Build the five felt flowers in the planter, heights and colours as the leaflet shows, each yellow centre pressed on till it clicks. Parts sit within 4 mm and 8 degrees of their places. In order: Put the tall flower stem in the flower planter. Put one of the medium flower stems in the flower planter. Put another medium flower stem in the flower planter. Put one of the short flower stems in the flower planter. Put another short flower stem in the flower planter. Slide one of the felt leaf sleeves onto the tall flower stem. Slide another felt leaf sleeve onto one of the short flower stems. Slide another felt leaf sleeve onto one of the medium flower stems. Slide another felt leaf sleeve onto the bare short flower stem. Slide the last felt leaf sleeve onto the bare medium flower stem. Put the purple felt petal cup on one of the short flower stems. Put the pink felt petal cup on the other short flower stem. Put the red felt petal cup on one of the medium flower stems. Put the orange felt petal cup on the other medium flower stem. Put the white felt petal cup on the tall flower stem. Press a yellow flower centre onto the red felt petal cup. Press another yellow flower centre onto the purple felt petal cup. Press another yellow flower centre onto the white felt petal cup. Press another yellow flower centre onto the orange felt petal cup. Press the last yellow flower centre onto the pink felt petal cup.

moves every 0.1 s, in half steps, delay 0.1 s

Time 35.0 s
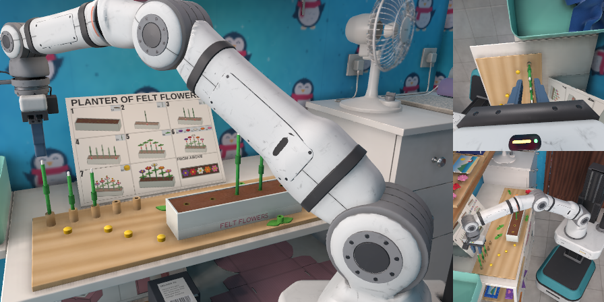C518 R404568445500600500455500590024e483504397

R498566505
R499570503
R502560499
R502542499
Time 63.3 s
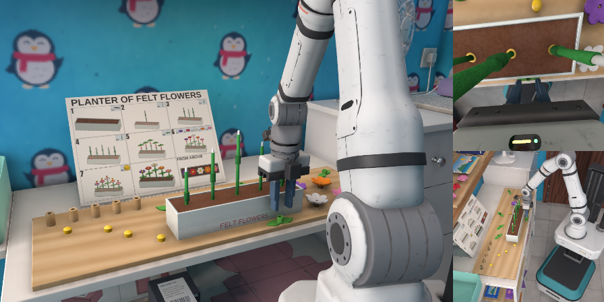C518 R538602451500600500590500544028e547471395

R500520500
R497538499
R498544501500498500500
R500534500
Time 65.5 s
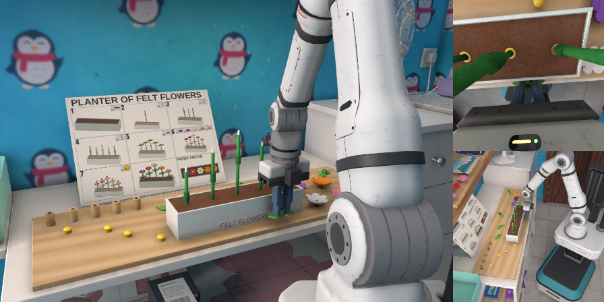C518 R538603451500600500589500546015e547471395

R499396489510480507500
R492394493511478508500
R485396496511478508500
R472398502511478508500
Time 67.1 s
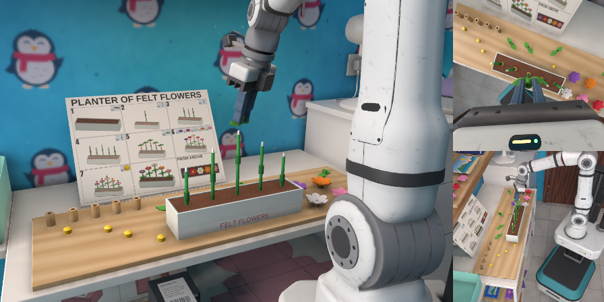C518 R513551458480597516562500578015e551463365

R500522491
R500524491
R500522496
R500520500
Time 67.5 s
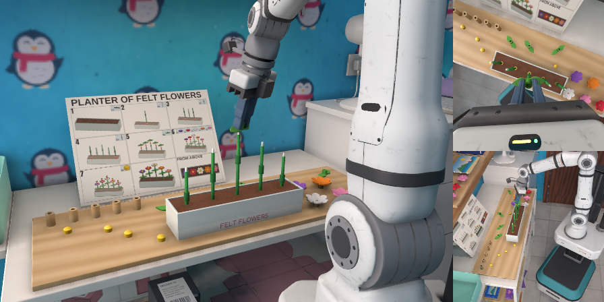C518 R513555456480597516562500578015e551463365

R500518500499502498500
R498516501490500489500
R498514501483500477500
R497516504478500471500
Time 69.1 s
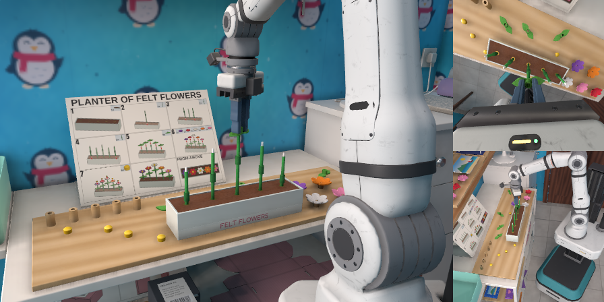C518 R512557457500600500563500578015e545465377

hold
R498500501
hold
R498502501
R498504501
R500506500
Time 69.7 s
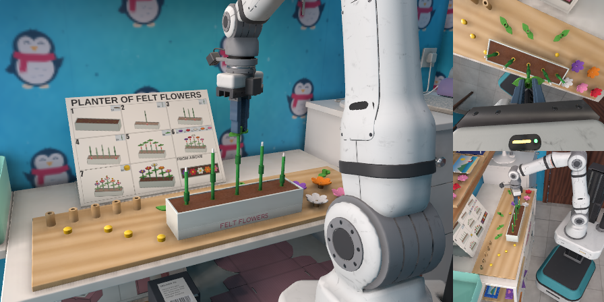C518 R512557457500600500563500578015e545465377

R500506500
R500508500
R499508498
R499510498
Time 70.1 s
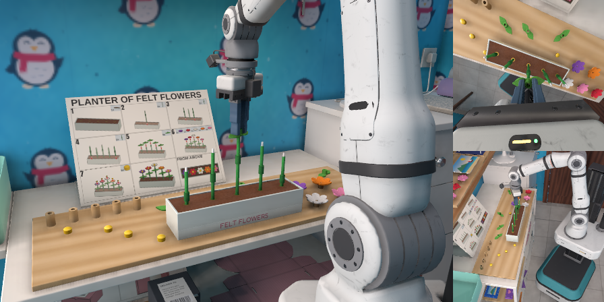C518 R512559457500600500563500578015e545466378

R500508500
hold
R500502500
hold
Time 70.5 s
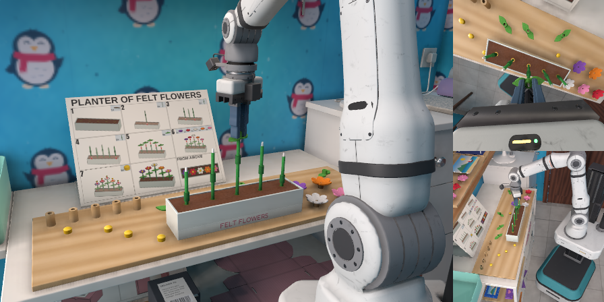C518 R512560457500600500563500578015e544466378

hold
R500514500
R500528500
R501538502
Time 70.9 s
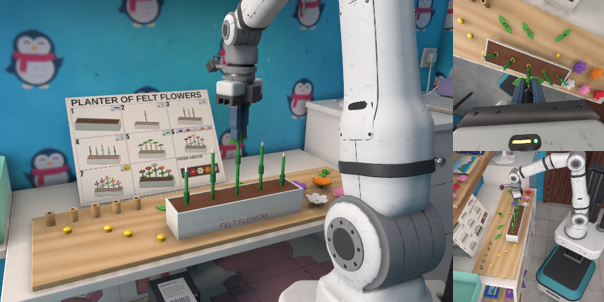C518 R512562457500600500563500578015e544466378

R501538502
R500534500
R500526500
R500514500
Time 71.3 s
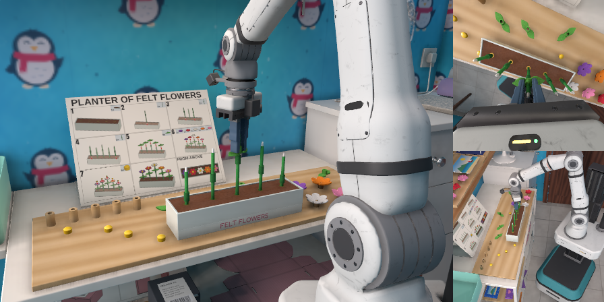C518 R512569457500600500563500578015e543467381

hold
hold
R500500500500500500513
hold
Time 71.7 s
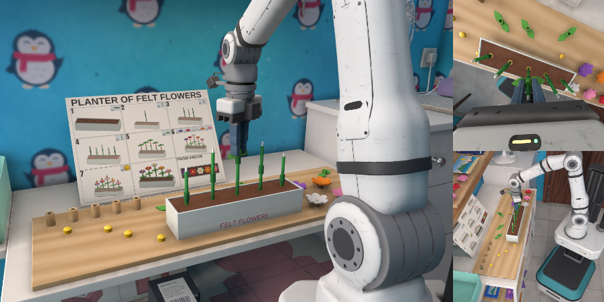C518 R512570457500600500563500578015e543467382

hold
hold
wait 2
R500482500
R500462500
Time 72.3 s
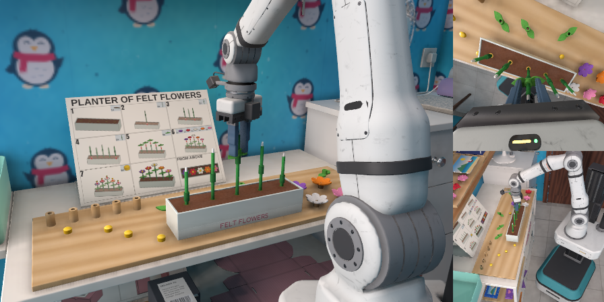C518 R512570457500600500563500578028e543467382

R500436500
R498422501500500500503
R487424510
R476446520500504500500
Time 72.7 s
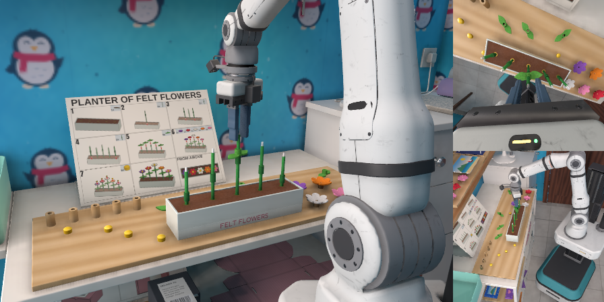C518 R512559457500600500563500578028e545466378

R469496532500516500500
R470540540500528500500
R481560544498534501500
R492560548500536500500
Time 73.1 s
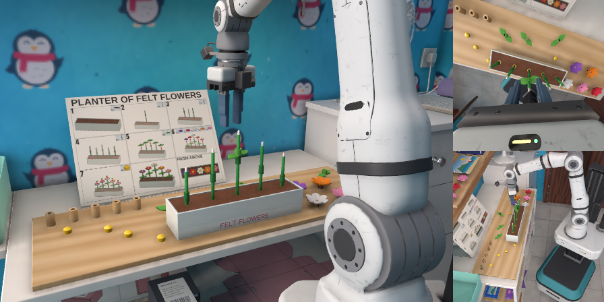C518 R507556463500600500570500571031e542467383

R504558547500538500500
R509558549500538500500
R512558550500536500500
R512556550500536500500
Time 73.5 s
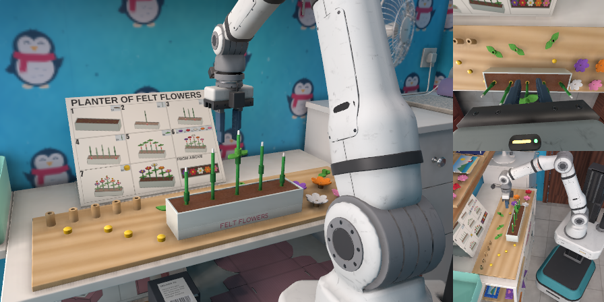C518 R506568473500600499587500550031e538472395

R516556548500538500500
R516554548503538501500
R518554547503536501500
R518554549500536500500
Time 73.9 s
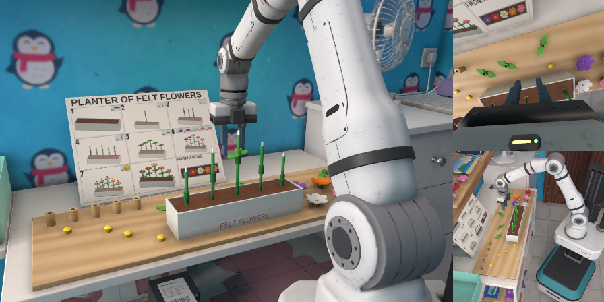C518 R509580483500600499597500525031e536478406

R518556549500536500500
R517556550500538500500
R518558547502536499500
R517560545500532500500
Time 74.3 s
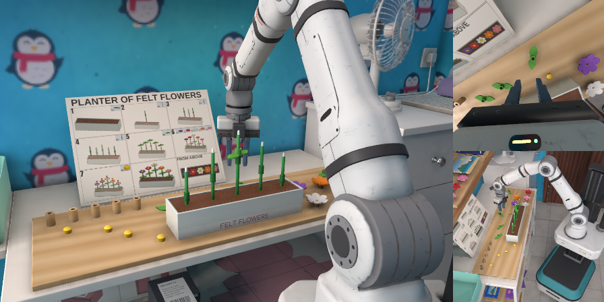C518 R513591493500600499600500499031e535485417

R515552537500520500500
R510538526
R503522512502502499500
hold
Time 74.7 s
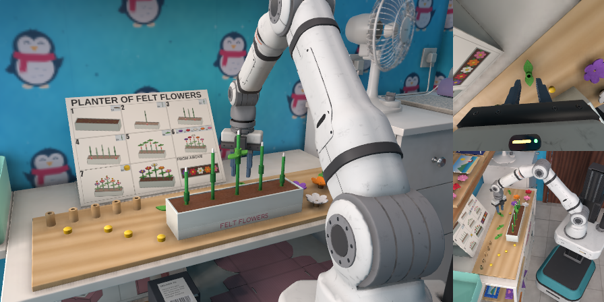C518 R516601500500600499599500484031e535493426

hold
hold
R503518501
R503536501
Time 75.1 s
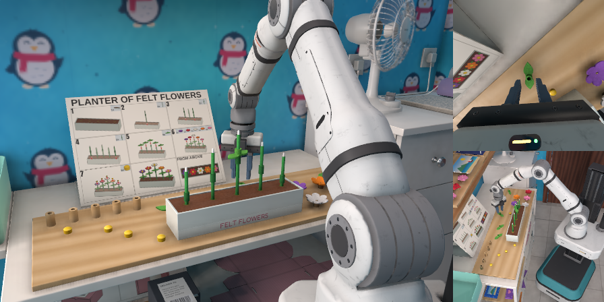C518 R516603501500600500599500483031e535493426

R503544501500498500500
R500532500
R502518499
hold
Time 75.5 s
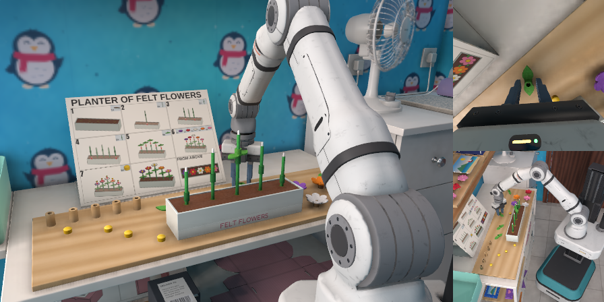C518 R516610501500600500599500484031e534496429

hold
R500498500500500500488
hold
hold
hold
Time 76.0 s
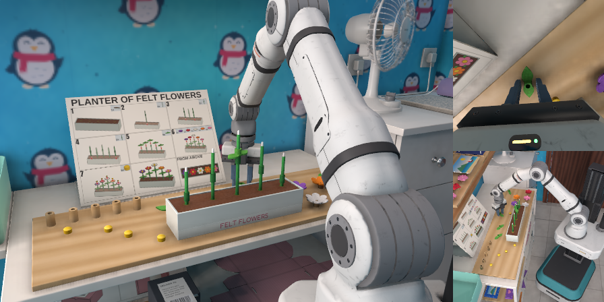C518 R516611501500600500599500484030e534497429

hold
hold
hold
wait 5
R499482498
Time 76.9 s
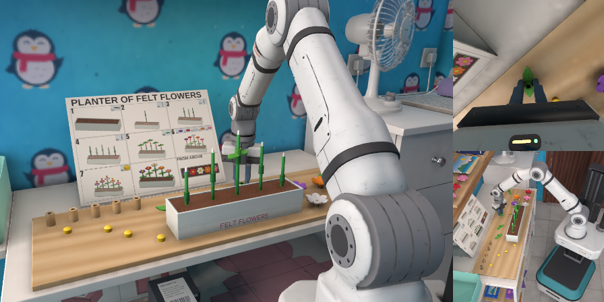C518 R516611501500600500599500484019e534497429

R503462496500502500500
R511438486504508500500
R521428475508516498500
R530422464512524497500
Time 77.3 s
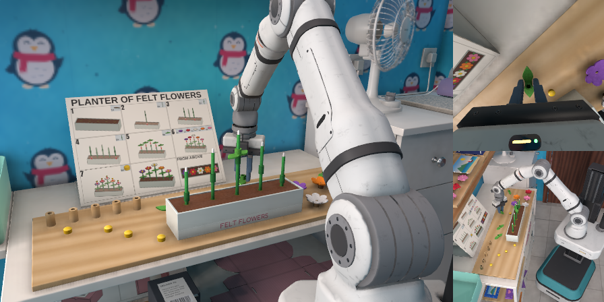C518 R518602499500600502598500481019e535493426

R533424458514528496500
R536426454514532496500
R539428451513532494500
R542432452514532493500
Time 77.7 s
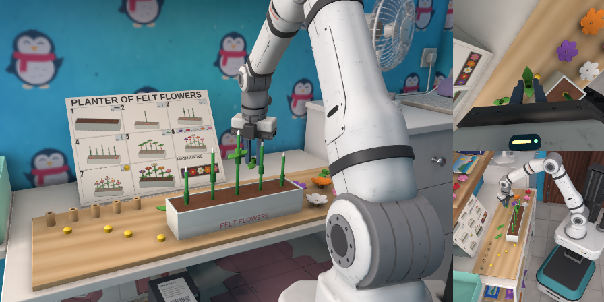C518 R525587490504599511592500461019e540480410

R543434449514532491500
R542434447512530492500
R539440451510526493500
R532458461506516495500
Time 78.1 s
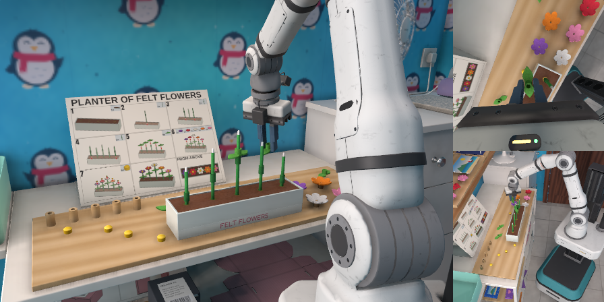C518 R533573480513597519581501442019e544470393

R524474471503508496500
R513490485
R504496494
hold
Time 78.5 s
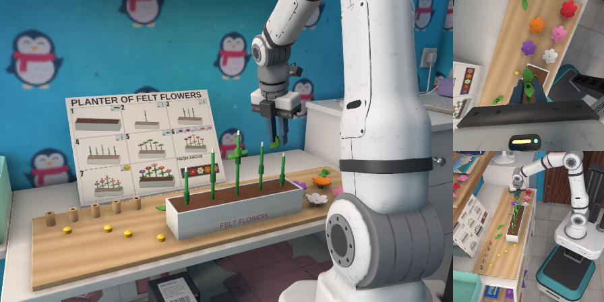C518 R538569475516597520578501437019e547467384

hold
hold
R507506488
R518512476
R518518476
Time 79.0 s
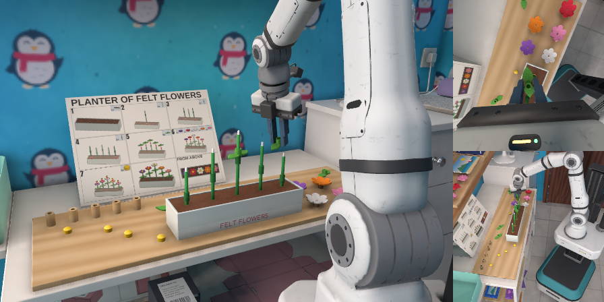C518 R538569473516597520578500437019e547467383

R509522487
R503524496
R502520499
R502518499
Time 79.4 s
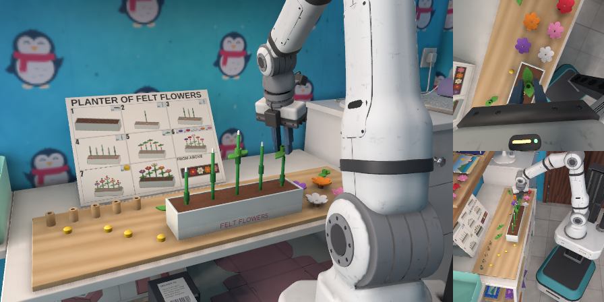C518 R540574471516597520578500437019e548467383

R500518500498500501500
R500516500488500508500
R503514501477500517500
R504514503473500522500
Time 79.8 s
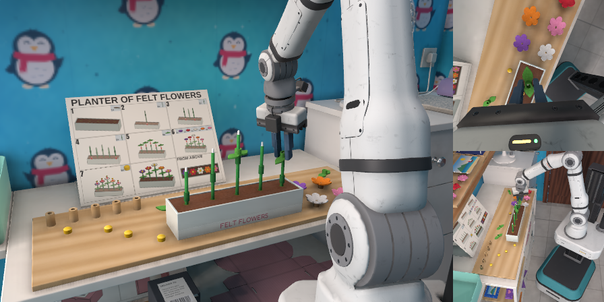C518 R540577470512598515578500437019e547467386

R501514502473500522500
R498520501483500515500
R498528501
R499534498
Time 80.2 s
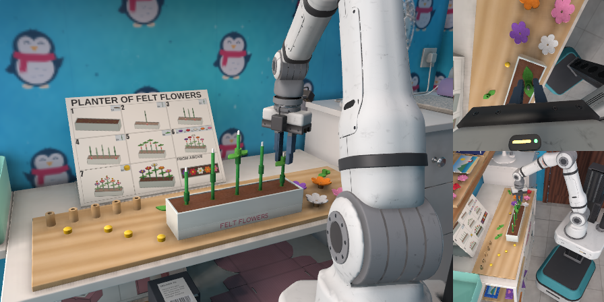C518 R541581471500600500578500437019e549470394

R499536498
R500532500
R500524500
R500512500
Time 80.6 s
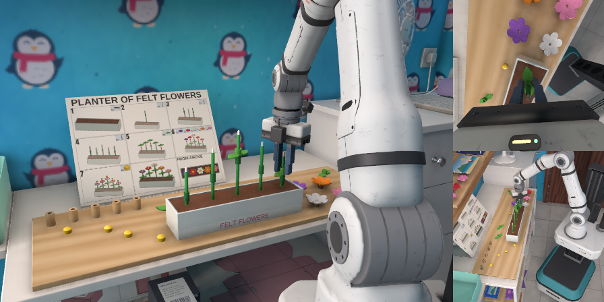C518 R540588471500600500578500437019e548472398

R500504500
hold
hold
R500500500500500500509
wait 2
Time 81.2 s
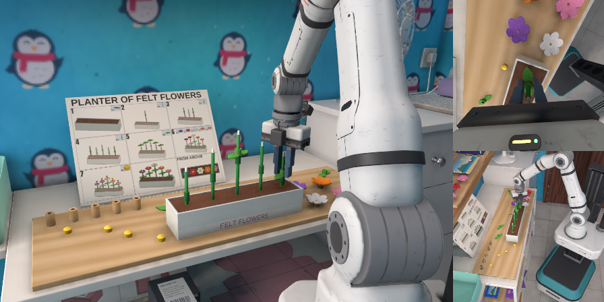C518 R540589471500600500578500437019e548472399

hold
hold
hold
R500480500
R500458500500500500503
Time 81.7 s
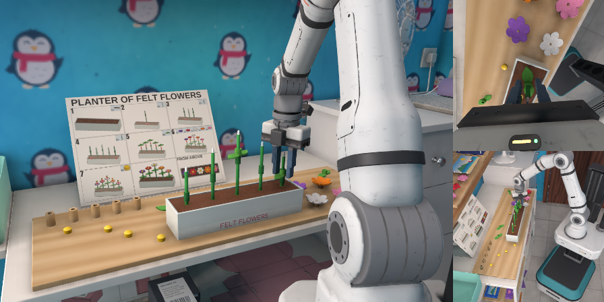C518 R540589471500600500578500437028e548472399

R500430500
R503416505
R515426522
R531452543
